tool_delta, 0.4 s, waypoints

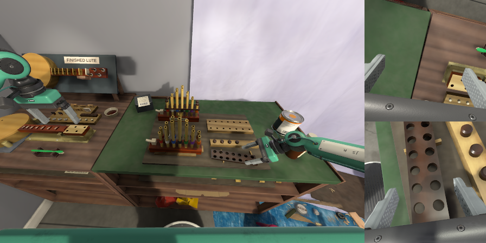R 327 560 332, -69 71 12, 17 0 99, 79. L -469 326 342, 0 100 0, -100 0 -1, 110. Base. Camera 1527, 0 70 72, 100 0 0

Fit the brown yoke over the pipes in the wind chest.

R475500526500500500500 L500500500500500500500 B500500500
